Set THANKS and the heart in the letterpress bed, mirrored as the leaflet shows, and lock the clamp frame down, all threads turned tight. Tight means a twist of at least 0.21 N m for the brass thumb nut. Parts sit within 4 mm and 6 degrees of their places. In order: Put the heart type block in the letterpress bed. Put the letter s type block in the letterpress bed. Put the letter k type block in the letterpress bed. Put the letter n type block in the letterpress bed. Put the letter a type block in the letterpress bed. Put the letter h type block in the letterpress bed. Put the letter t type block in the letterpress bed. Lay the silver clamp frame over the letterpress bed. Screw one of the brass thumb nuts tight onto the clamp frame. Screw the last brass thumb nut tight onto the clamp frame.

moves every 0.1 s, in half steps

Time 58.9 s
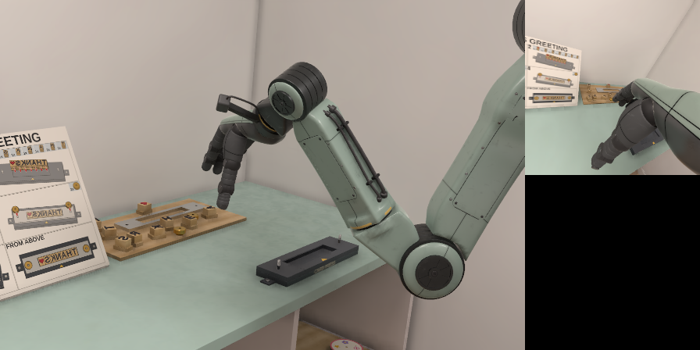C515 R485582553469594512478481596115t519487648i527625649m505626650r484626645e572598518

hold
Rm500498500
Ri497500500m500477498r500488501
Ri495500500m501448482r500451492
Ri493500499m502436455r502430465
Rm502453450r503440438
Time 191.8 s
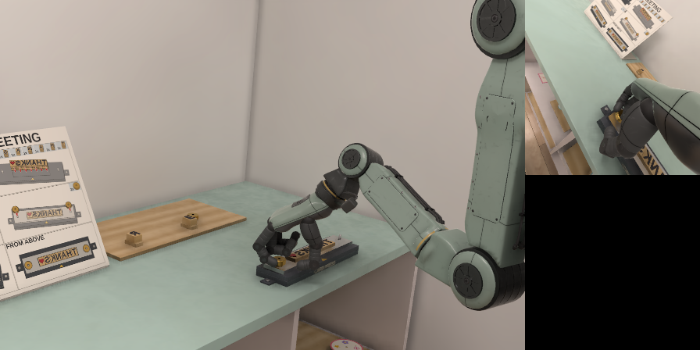C515 R521635591500600499401500516022t522528628i523585630m508553589r487549580e599604524

R500498542
R511500535
R500500524
R483498510500498500500i500495499
R481498494500488502500
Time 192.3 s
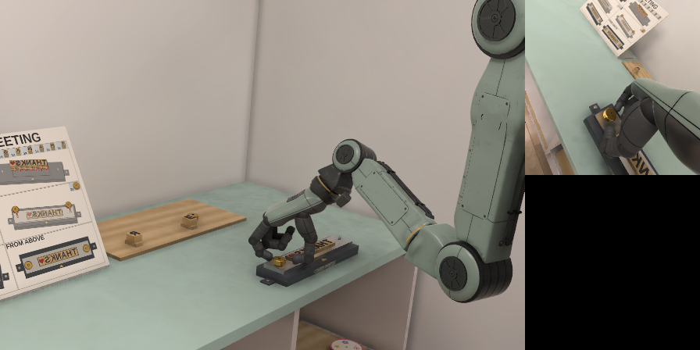C515 R519635597500600500401500514022t522527628i522585630m508553589r487549580e595604530

R489500485500480502500i500499500
R495502488500486500500i500501500
hold
hold
R500500500500488500500t500501500i500498500
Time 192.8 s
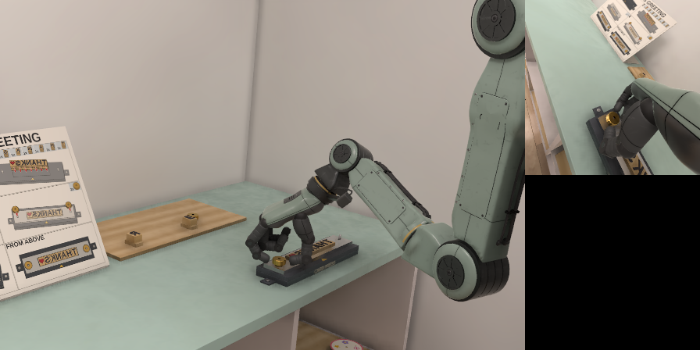C515 R518635595500600500400500505022t522528628i522585630m508553589r487549580e594604531

R498502500500474500500t500505500i500495500
R498502502500466500500t500508500i501491500
R498502502500464500500t500510500i501490500
R498500502500474500500t500508500i501493500
R500500502500488500500t500499500i500498499
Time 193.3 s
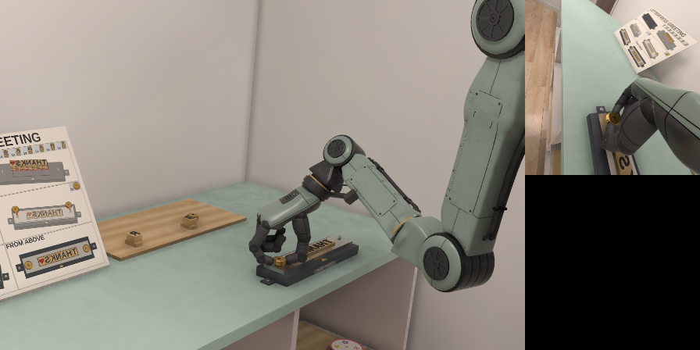C515 R518636596500600500402500479010t522535629i523577631m508553589r487549580e590604538

R500500500500494500500t501504496i502491495m500500497r500500497
R500500500500496500500t501511493i503485491m500499496r500500496
Rt501514493i503483491
R502498500498502500500t501515494i503482492m500500496r500500497
R502498500500518500500t501516493m500500496r500500497
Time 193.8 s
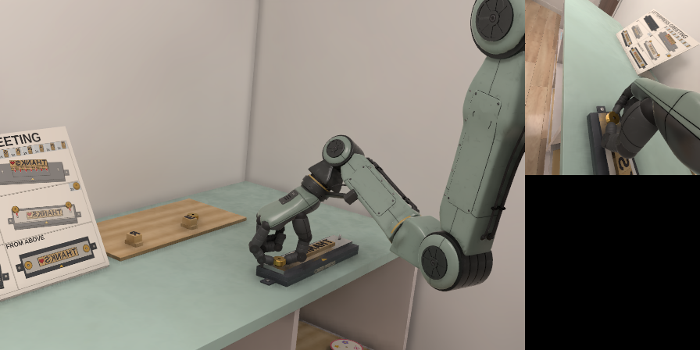C515 R517636596500600500402500478009t523535628i524575630m508552584r487549575e590604538

R502498500500536500500m500500496r500500497
R504498500500552500500i504482491m500500496r500501497
R504498500500562500500m500500496r500501497
R504498500500568500500
R504500498502568500500t504516493m500501497r500501497
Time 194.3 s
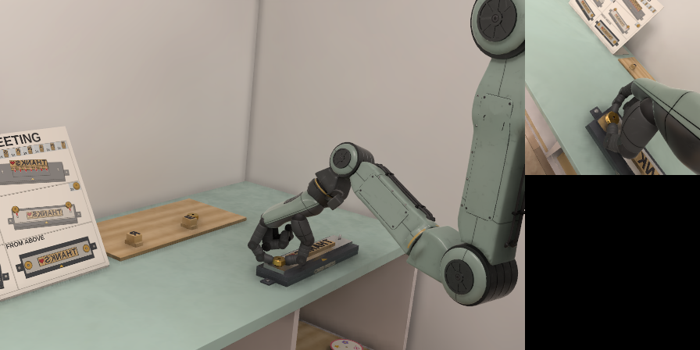C515 R518636596500600499405500531008t519536628i528575630m508552578r487550570e597604527

R504500498502566500500
R504498498502562502500
R502498500502542502500t507516493m500501499r499501498
hold
R502498500500504500500
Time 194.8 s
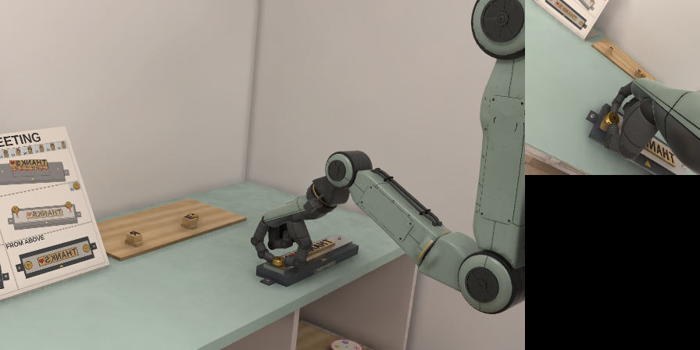C515 R518636596499600500422499563009t518537628i528575630m508554576r486551567e603604521

hold
Rt508514495i499482491
Rt503506498i499493497
Rt500500499i501500500
Rt499499500
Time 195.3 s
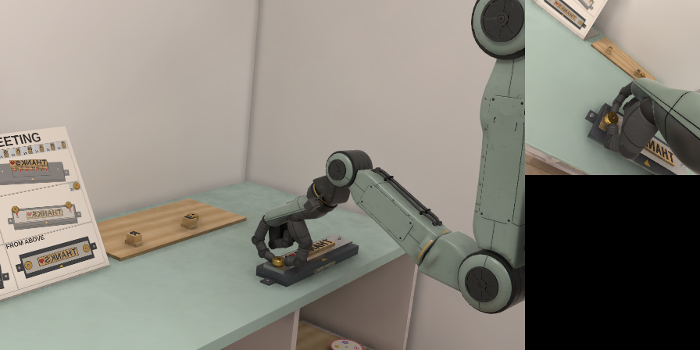C515 R519635596499600500423500563010t518536628i528577631m508554576r486551567e603604521

R500498496500498500500i501500500
R498498498500480500500t500499500i500500499
R498500500500458498500t501497500i500501499
R498500500500444500500t501496500i500502499
R498500500500436500500t500497499
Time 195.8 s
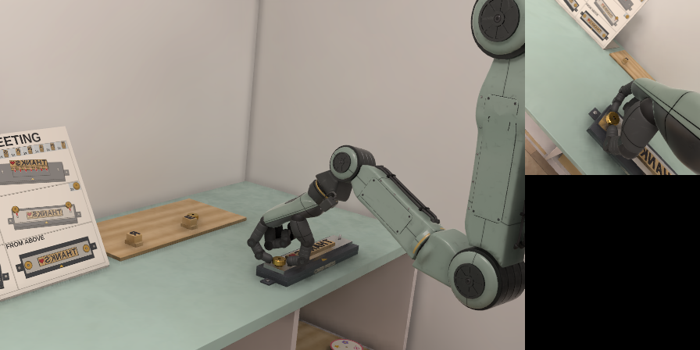C515 R518635595500600500406500534015t518532629i529579630m508554576r486551567e599604524

R498500502500436500500t500500499
R498500502500446500500t501501500i499501500m500499503r500499503
R498500502498458500500t502501500i497501500m500498508r501497507
R498498500498476500500t503500500i496501500m500498509r501498509
R500498500t503500500m500499508r501498508
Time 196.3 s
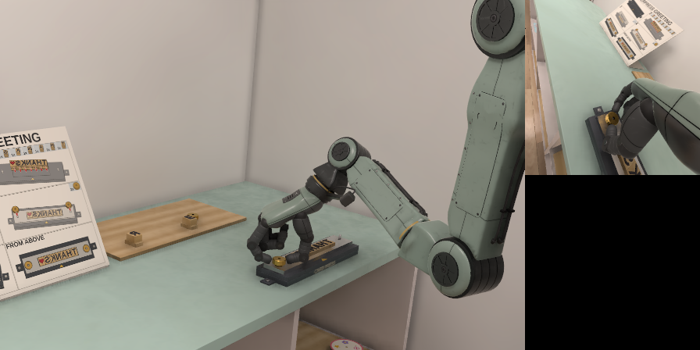C515 R518635596499600500400499496015t521532628i525580630m508552584r487549575e593604533

R502500500500498500500i497500500m500500506r500500506
Rm500501504
hold
Rt500501500i500499500r500500501
R498502500500492498500t500504500i500496500
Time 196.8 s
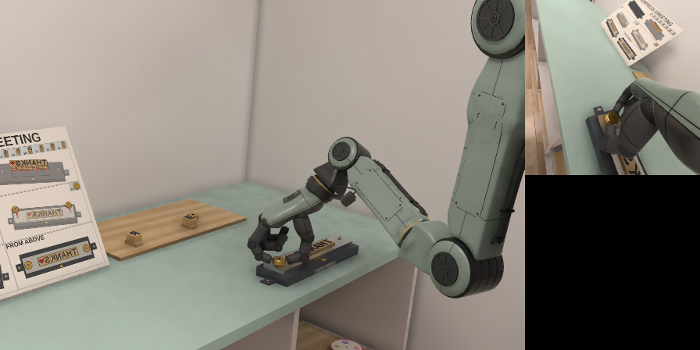C515 R518635596499600500400499494014t522533628i523580630m508553589r487548580e593604533

R498502500500480498500t500508500i501492500
R498500500500474500500t500504500i500495500
R500500500500474500500t500501499i500498499
R500502500500482500500t501508496i502492495m500500497r500500497
R500502500498494500500t501515493i503485492m500500496r500500496
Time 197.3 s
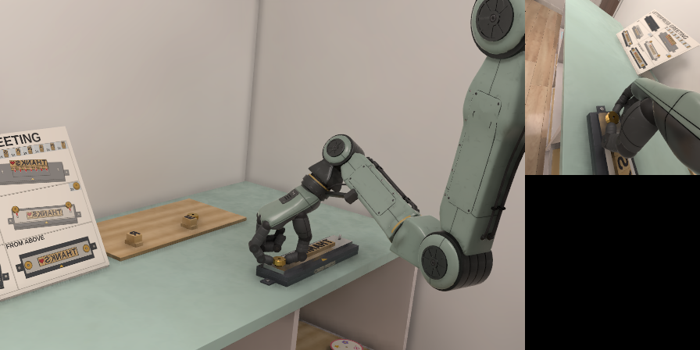C515 R518636596500600500403500475010t523536628i524577630m508553588r487548578e590604539

R502500500498516500500t501517492i503484491
R502498500500536500500t501517493i503482492m500500496r500500496
R502498498500552500500t502517493m500500496
R502498500500562500500m500500496r500500497
R504500500502566500500m500500496r500501497
